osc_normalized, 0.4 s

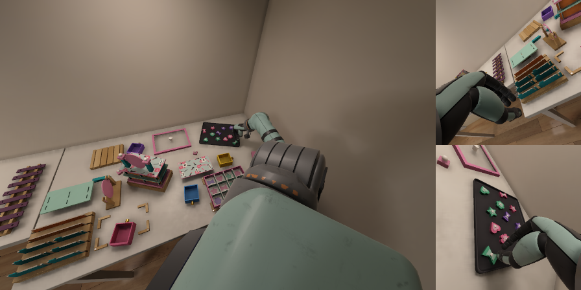R 251 -640 52, 0 0 -100, 96 -27 0, 0, tips 13 30 104, 13 48 105, 5 37 62. L 423 238 195, 0 0 -100, -93 38 0, 14, tips 13 -26 105, 17 -52 106, 3 -52 106. Base. Head -59 46. Camera 64 -70 637, 31 -59 -75, -85 -52 5

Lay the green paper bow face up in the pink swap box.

[0.000, 0.000, -0.022, 0.000, 0.000, 0.000, 0.88, 0.000, 0.000, 0.000, 0.000, 0.000, 0.000, 0.000, 0.000, 0.000, 0.000, 0.000, 0.000, 0.000, 0.000, 0.000, 0.65, 0.000, 0.000, 0.000, 0.000, 0.000, 0.000, 0.000, 0.000, 0.000, 0.000, 0.000, 0.000, 0.000, 0.000]
